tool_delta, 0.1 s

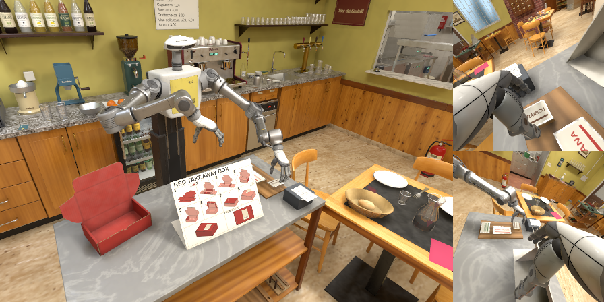R -73 560 1104, -5 98 18, 100 5 2, 104, tips 9 -10 133, 25 112 135, 7 113 135, -11 113 131. L 312 839 1230, -17 98 -11, -52 0 85, 77, tips 11 -4 134, 25 -98 136, 6 -97 135, -11 -99 131. Base. Camera 1723, 1 49 87, 100 -3 0

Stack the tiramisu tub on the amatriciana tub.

R500500500500500500500t500500500i500500500m500500500r500500500 L493500528500500499500t500500500i500500499m500499500r500501500 B500500500
